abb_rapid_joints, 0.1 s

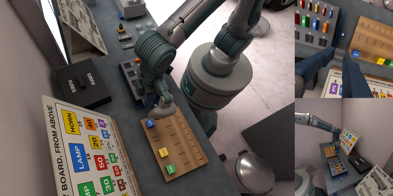R joints -24 16 103 1 61 16, 487 208 973, 0 1 -100, -14 99 1, 27. Torso joints 64. Camera 602 475 1524, -19 -45 -88, -96 26 7
MoveAbsJ [-24.1,16.3,102.6,0.8,60.9,15.9], vmax, fine, tool0;
g_MoveTo 26.7;
Set_torso [63.9];

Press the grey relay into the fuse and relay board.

MoveAbsJ [-19.8,14.8,105.1,0.2,60.1,11.8], vmax, fine, tool0;
g_MoveTo 15.8;
